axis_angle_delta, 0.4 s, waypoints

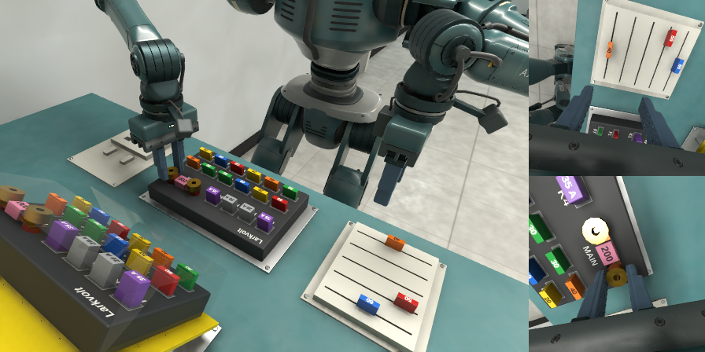R 467 -104 870, 0 0 -100, 99 -16 0, 25. L 373 270 957, 1 0 -100, 100 -1 1, 60. Base. Camera 815 303 1265, -68 -39 -61, -54 84 7

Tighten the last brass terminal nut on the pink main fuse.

right position: -0.1 0.1 0.1; rotation: 0.00 0.00 1.00 0.3; gripper: 4.0
left position: -0.1 0.0 0.0
